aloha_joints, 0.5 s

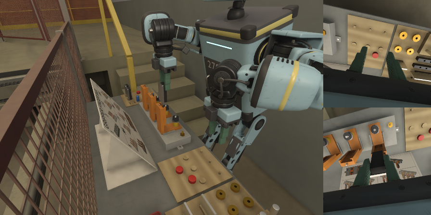R joints 120 3 -89 84 105 -93 81, 425 58 259, -1 0 -100, 0 100 0, 29. L joints 111 70 -93 128 94 -91 56, 359 314 168, -1 0 -100, 4 100 0, 42. Torso joints 483. Base. Camera 683 643 546, -32 -79 -52, -92 40 -4
[1.945, 1.229, -1.620, 2.234, 1.632, -1.597, 0.969, 0.38, 2.101, 0.058, -1.555, 1.471, 1.839, -1.627, 1.419, 0.26, 0.483, 0.000, 0.000, 0.000]

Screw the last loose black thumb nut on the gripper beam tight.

[1.927, 1.232, -1.631, 2.230, 1.613, -1.581, 0.985, 0.38, 2.091, 0.058, -1.575, 1.477, 1.835, -1.604, 1.418, 0.00, 0.485, 0.000, 0.000, 0.000]
